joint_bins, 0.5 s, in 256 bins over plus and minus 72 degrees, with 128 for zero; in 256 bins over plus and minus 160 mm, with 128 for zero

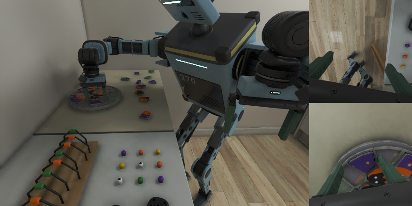R joints 120 59 -86 108 90 -92 -6, 499 -309 55, -1 0 -100, 82 -58 -1, 73. L joints 121 73 -59 121 -74 115 -90, 392 363 201, 0 0 -100, 61 -79 0, 110. Torso joints 326. Base. Camera 773 445 439, -58 -66 -48, -76 65 1

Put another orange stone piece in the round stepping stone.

133 113 128 153 133 126 138 172 128 128 128 128 128 128 128 255 127 128 128 128
